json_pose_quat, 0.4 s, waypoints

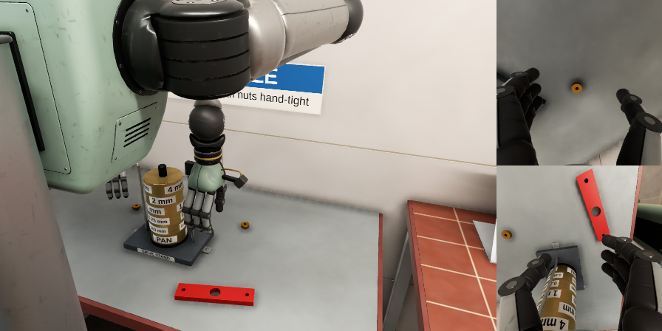R 280 -129 190, -1 1 -100, -100 7 1, 72, tips 0 -50 146, 23 40 147, 0 39 147, -23 41 147. L 461 286 104, -1 1 -100, 83 56 0, 109, tips 0 64 145, 23 -62 147, 0 -63 146, -23 -63 147. Base. Camera -329 -432 650, 85 29 -43, 33 -94 1
{"right": {"position": [0.280, -0.129, 0.190], "rotation": [0.001, 0.681, -0.733, -0.008], "gripper": 0.072, "thumb": [0.000, -0.050, 0.146], "index": [0.023, 0.040, 0.147], "middle": [0.000, 0.039, 0.147], "ring": [-0.023, 0.041, 0.147]}, "left": {"position": [0.461, 0.286, 0.104], "rotation": [0.006, -0.468, -0.884, -0.004], "gripper": 0.109, "thumb": [0.000, 0.064, 0.145], "index": [0.023, -0.062, 0.147], "middle": [0.000, -0.063, 0.146], "ring": [-0.023, -0.063, 0.147]}, "base": [0.000, 0.000, 0.000]}

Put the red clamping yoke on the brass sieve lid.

{"right": {"position": [0.241, -0.155, 0.103], "rotation": [0.000, 0.759, -0.651, -0.005], "gripper": 0.061, "thumb": [0.000, -0.042, 0.145], "index": [0.023, 0.035, 0.147], "middle": [0.000, 0.034, 0.147], "ring": [-0.023, 0.036, 0.146]}, "left": {"thumb": [0.000, 0.065, 0.145], "index": [0.023, -0.063, 0.147]}}
